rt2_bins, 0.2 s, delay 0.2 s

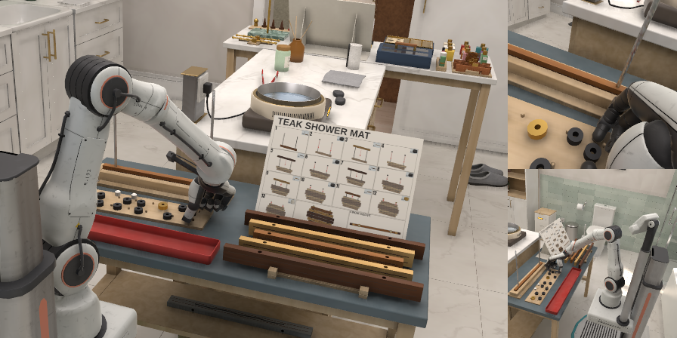R 577 -82 8, 0 34 -94, 100 1 0, 16, tips 24 40 154, 24 93 156, 9 61 106, -14 57 94, -30 56 85. Base. Camera -881 -625 856, 88 23 -41, 28 -96 7

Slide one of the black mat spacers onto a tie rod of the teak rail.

0 128 128 128 128 128 128 240 128 128 128 128 126 128 128 128 128 128 128 128 128 128 128 128 128 128
